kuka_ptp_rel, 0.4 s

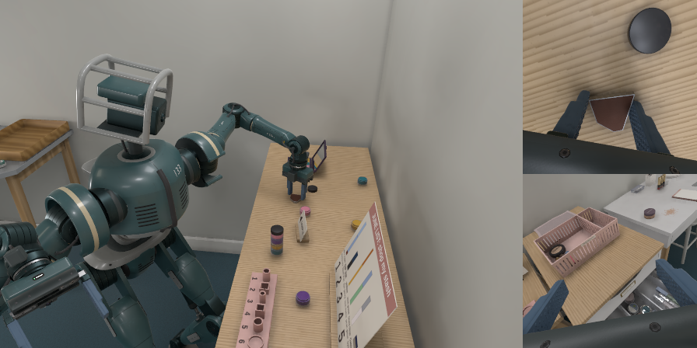R joints 3 64 48 141 -112 94 32, 376 -398 273, 88 -7 -46, -8 -100 0, 110. L joints 78 118 -88 118 -89 80 89, 218 536 17, 0 0 -100, 100 0 0, 50. Torso joints 254. Base. Camera 908 -534 831, -55 67 -50, 78 63 -1

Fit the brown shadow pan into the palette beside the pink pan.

L: PTP_REL {A1 0.07, A2 0.26, A3 1.54, A4 0.11, A5 0.74, A6 1.43, A7 -0.12}
L: GRIP(46.8)
